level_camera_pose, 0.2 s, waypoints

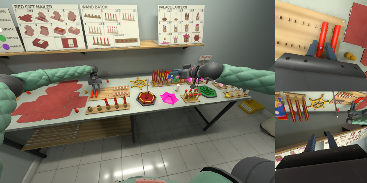R 238 315 545, -57 42 70, -78 0 -63, 36. L -395 594 665, 7 90 -42, -99 0 -15, 32. Base. Camera 617, 0 67 75, 100 0 0
R559579386443542570422500437036 L401648416507590458401500485032 B500500500

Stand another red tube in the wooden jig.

L401649416506590458401500485000
